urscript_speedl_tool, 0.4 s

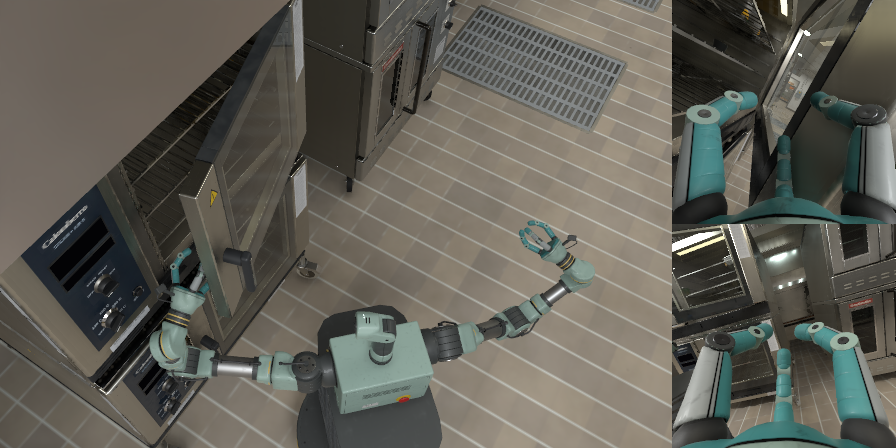R 689 1766 1125, -77 -32 55, 21 69 70, 30, tips 0 -23 147, 19 12 147, -20 11 147. L -324 1432 811, 31 -31 90, 39 -82 -42, 68, tips 0 42 146, 36 -21 147, -36 -21 146. Camera 2709, 2 84 54, 100 -2 0

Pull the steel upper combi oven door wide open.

speedl(in_tool([0.000, -0.001, 0.001, 0.00, 0.00, 0.00]), a=5) # right
rq_move(201) # right
set_thumb([0.000, 0.000, 0.000]) # right
set_index([0.000, 0.000, 0.000]) # right
set_middle([0.000, 0.000, 0.000]) # right
speedl(in_tool([-0.049, 0.023, 0.056, 0.08, -0.20, -0.19]), a=5) # left
rq_move(132) # left
set_thumb([0.000, 0.000, 0.000]) # left
set_index([0.000, 0.000, 0.000]) # left
set_middle([0.000, 0.000, 0.000]) # left
